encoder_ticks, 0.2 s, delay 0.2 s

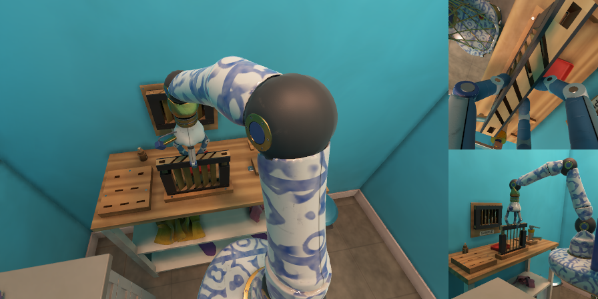R joints -12 16 11 101 -4 64 25, 460 156 195, -1 -1 -100, 100 -1 -1, 35, tips 0 -29 147, 19 13 145, -20 13 145. Torso joints 525. Base. Camera 18 137 708, 66 -12 -74, -18 -98 0
1907,2229,2172,3197,2005,2776,2332,35,0,-29,147,19,13,145,-20,13,145,525,0,0,2048

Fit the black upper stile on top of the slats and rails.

1906,2233,2172,3203,2004,2766,2333,20,0,-21,144,17,8,144,-18,8,143,525,0,0,2048
